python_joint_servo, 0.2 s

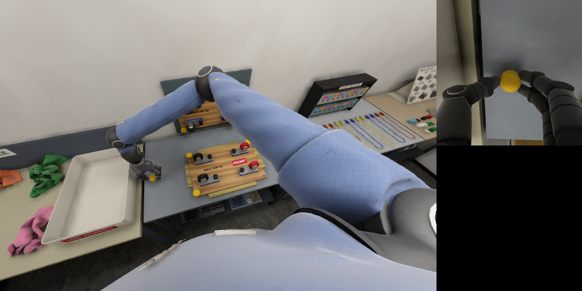R joints 84 -10 -114 87 -67 -6 -86, 589 288 49, 1 0 -100, 6 -100 0, 30, tips 0 -27 176, 15 26 178, -15 26 178. Torso joints 848. Camera 131 -17 856, 59 -13 -79, -22 -98 0
arm.servo_j([1.459, -0.176, -1.983, 1.510, -1.176, -0.105, -1.505])
arm.gripper.move(0.030)
arm.move_thumb(0.000, -0.027, 0.176)
arm.move_index(0.015, 0.026, 0.178)
arm.move_middle(-0.015, 0.026, 0.178)
torso.move(0.848)

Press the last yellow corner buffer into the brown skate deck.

arm.servo_j([1.508, -0.156, -1.942, 1.569, -1.215, -0.076, -1.472])
arm.gripper.move(0.015)
arm.move_thumb(0.000, -0.014, 0.172)
arm.move_index(0.015, 0.015, 0.175)
arm.move_middle(-0.015, 0.015, 0.175)
